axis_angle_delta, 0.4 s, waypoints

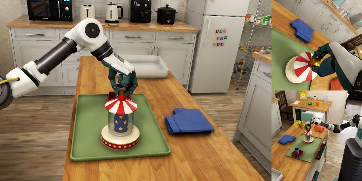R 520 -487 203, 1 0 -100, 81 -59 0, 17, tips 14 30 124, 26 62 125, 4 62 125, -10 43 56, -22 42 51. Base. Camera 83 -1068 535, 59 69 -41, 77 -63 6

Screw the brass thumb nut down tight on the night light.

position: 0.1 0.1 -0.1; rotation: -0.01 0.03 -1.00 16.3; gripper: 0.2; thumb: 0.8 3.0 -1.2; index: -0.5 -1.6 -0.6; middle: 0.1 -1.5 -0.7; ring: 0.0 0.0 0.0; little: 0.0 0.0 0.0
base: 0.0 0.0 0.0
